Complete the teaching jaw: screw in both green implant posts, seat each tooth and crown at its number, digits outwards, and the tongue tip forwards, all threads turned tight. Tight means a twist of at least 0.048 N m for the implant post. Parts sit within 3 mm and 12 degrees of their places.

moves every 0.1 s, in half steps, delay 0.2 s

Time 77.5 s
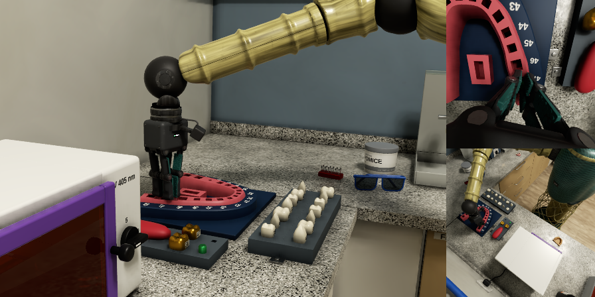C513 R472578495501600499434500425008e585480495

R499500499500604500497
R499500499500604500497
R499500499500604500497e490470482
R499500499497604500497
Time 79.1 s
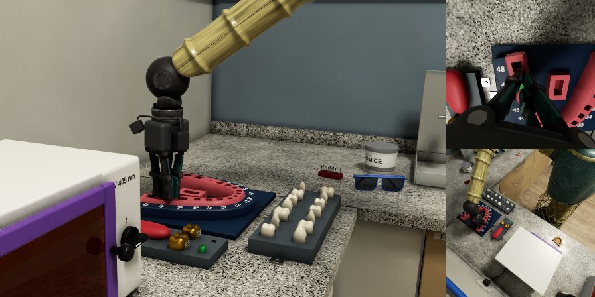C513 R472578495499600501571500570008e570454472

R500504500500608500500
R500504500500610500500e465486448
R500504500499610499500
R500504500499608499500
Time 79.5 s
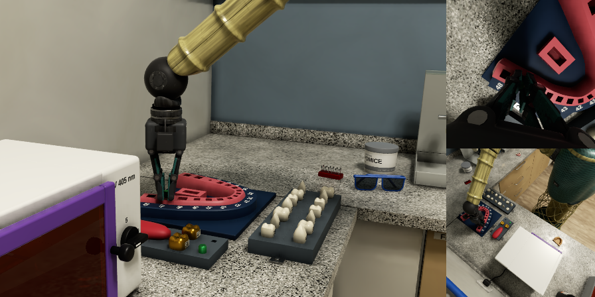C513 R472578495500600502600500495008e563449461

R501504499501608499500e465494446
R501504499501606499500
R501504499499572499500
R501504499500530497500
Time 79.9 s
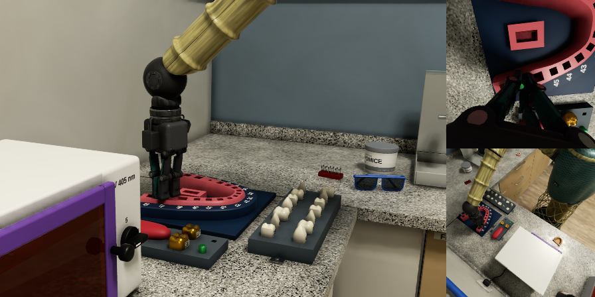C513 R472578495501600501564500423008e555447450

hold
R501504499500498500500
hold
hold
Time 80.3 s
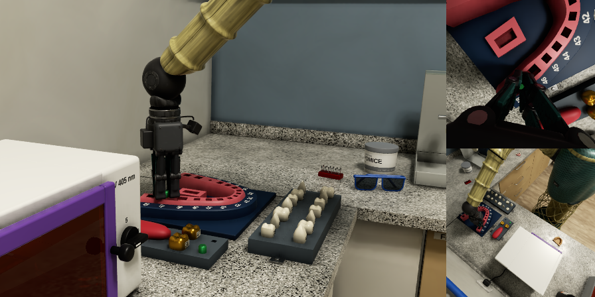C513 R472578495502600500535500406008e552447445

R501504499500498500511
hold
hold
hold
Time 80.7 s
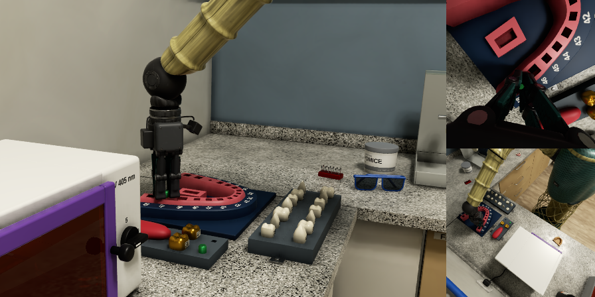C513 R472578495501600500535500406011e552447445

R500504500500496497500
R500504500500462497500
R501504499500420500500
R501504499500398500500e534504556
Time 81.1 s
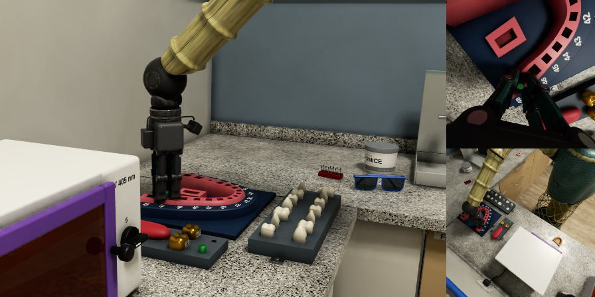C513 R472578495501600500536500407019e552447445

R500504497500392500500
R499504499500392500500
R499504499500394500500
R500504500500392500500e534520556
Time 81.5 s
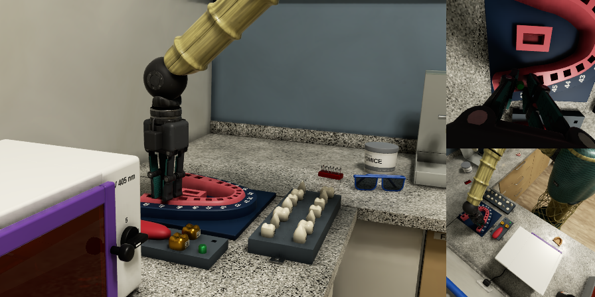C513 R472578495501600502587500451019e559447455

R501504501500392500500
R501502504501394501500e535524554
R500502503501394501500
R499502501501394501500
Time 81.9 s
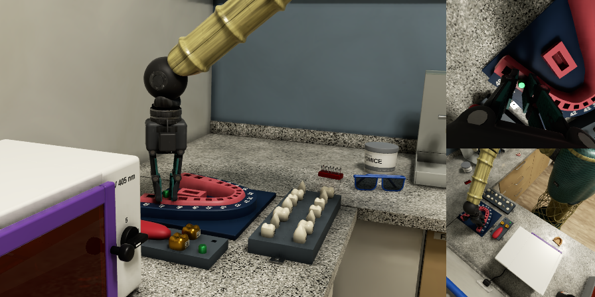C513 R472578495500600501596500529019e566451466

R499502501501392501500e530532548
R497502500501392501500
R500502500501394501500e529534544
R500502500501394501500
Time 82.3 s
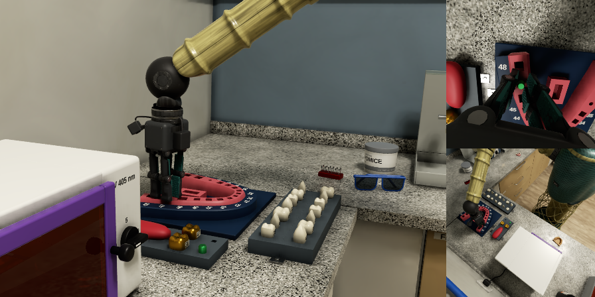C513 R472578495499600501545500589019e573456476

R500502500501394501500
R500502500501394501500e522538534
R500502500500394500500
R500502500500394500500
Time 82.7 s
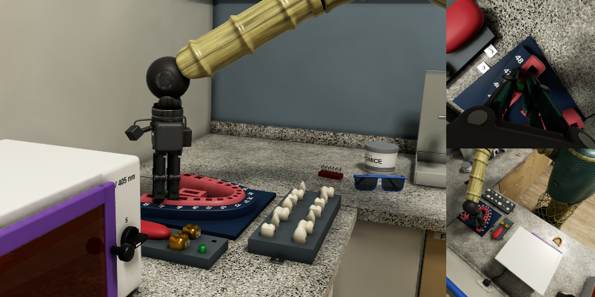C513 R472578495498600500468499595019e578463484

R500500500500394500500e516536526
R500500500501392501500
R500502500501394501500
R499502499500394500500e510534518
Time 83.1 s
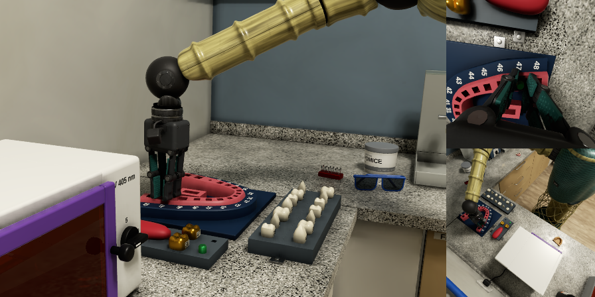C513 R472578495500600499409500542019e582471490

R499500499500392500500
R500500500500392500500
R500500500500396500500e508526512
R500500500500430500500
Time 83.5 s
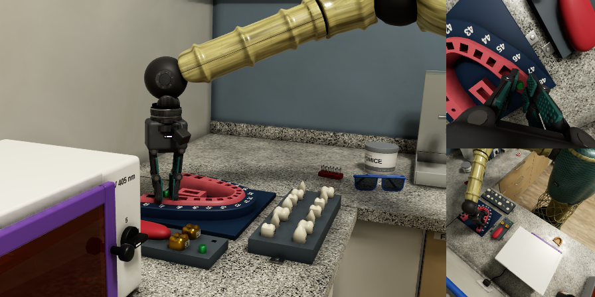C513 R472578495501600498407500464019e584478494

hold
R500500500501496501500
hold
R499500499500500500487
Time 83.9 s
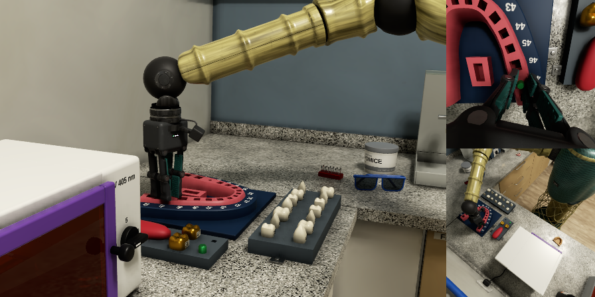C513 R472579495502600498437500422019e585482496

hold
hold
hold
R499498499499504501500
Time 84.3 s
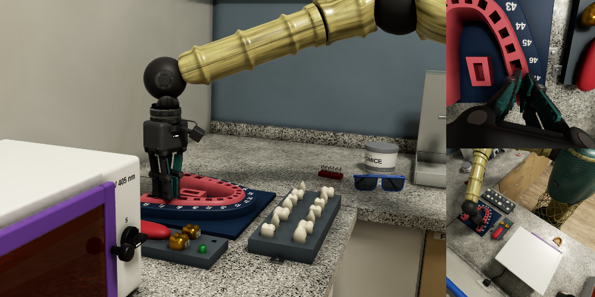C513 R472579495501600499437500422009e585482496

R499498499499536501500
R499498499500578500497e496484493
R499498499500602500497
R499500499499606501497
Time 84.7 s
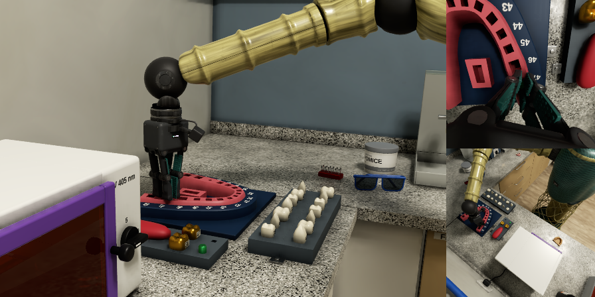C513 R472579495501600498429499430008e585481496

R499500499499606499497e492474485
R499500499499608499497
R499500499499608501497e491470484
R499500499499608501500
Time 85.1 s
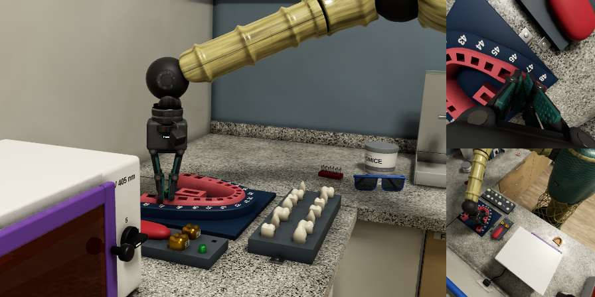C513 R472579495500600499400500500008e583475493

R499500499497608500500e487470479
R499500499499608501500
R499500499499606501500e486468475
R499500499497606503500
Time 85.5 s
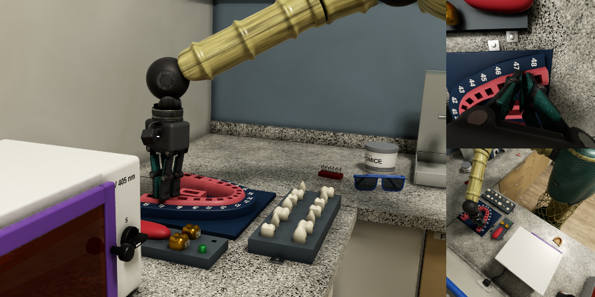C513 R472579495499600500431500572008e581468488

R499502499499608501500
R499502499500608503500e479466465
R499502499500608503500
R499502499500608503500
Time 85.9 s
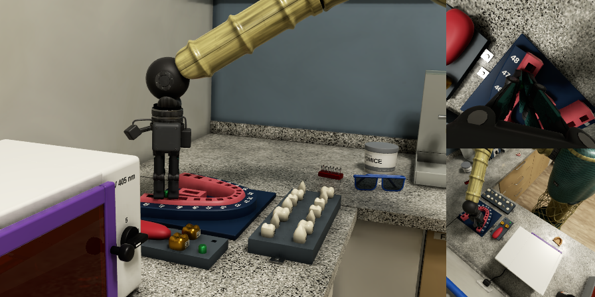C513 R472578495500600500504500600008e576461481

R499502499501606501500e473470457
R499502499501606501500
R499504499501608501500
R500504500501608501500
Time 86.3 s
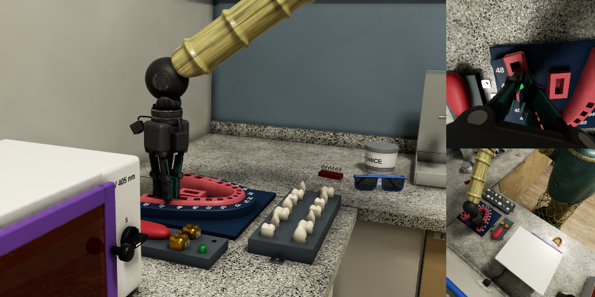C513 R472578495500600501575499567008e570454472

R500504500501608501500e470482452
R500504500500608500500
R500504500501606499500
R501504499501606499500
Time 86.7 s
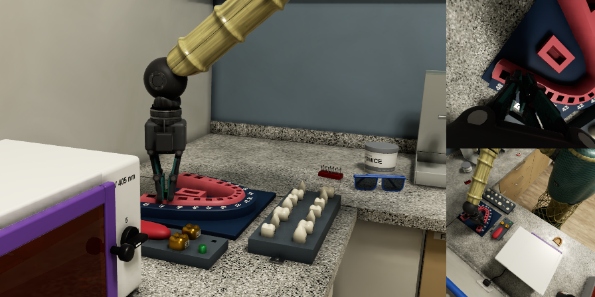C513 R472578495501600501600499492008e563450462

R501504499501608499500e463494447
R501506499503604497500
R501506499500572497500
R501504499500528497500
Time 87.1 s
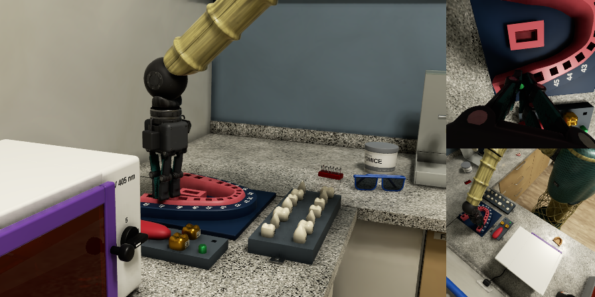C513 R472578495501600500563499423008e556447451

hold
hold
R501504499500500497511
hold
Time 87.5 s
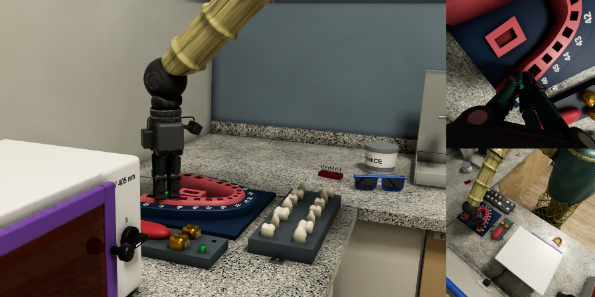C513 R472578495501600500535500407008e553447446

hold
R501506501
R501506501501482499500
R500506500501442499500e518506532
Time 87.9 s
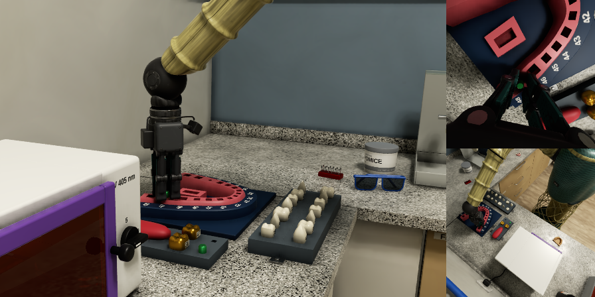C513 R472578495501600500535500406018e553447446

R501506499499408499500
R503506500499394499500
R501506499500392500500
R500506494500392500500
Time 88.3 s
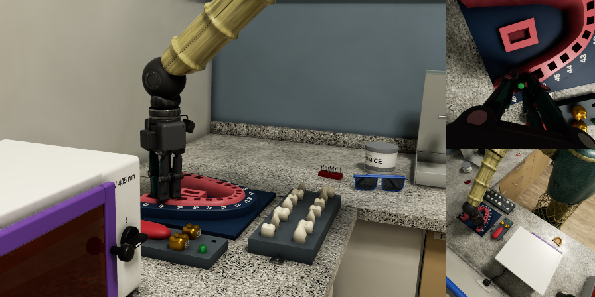C513 R472578495501600501566500425019e556447451

R500506497501394499500e534518556
R500506500501394499500
R501506501500394500500
R501506501500392500500
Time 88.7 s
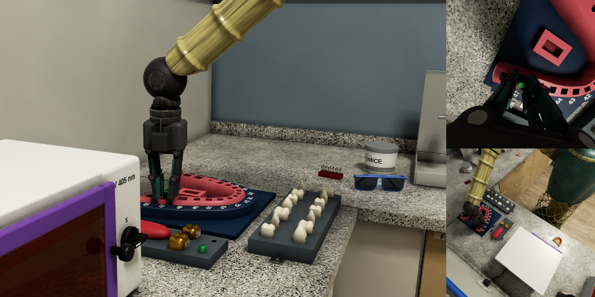C513 R471578495500600502600500495019e563449462

R500504503501392501500e532530554
R500504503501392501500
R500504503501394501500
R499504501501394501500e530536546
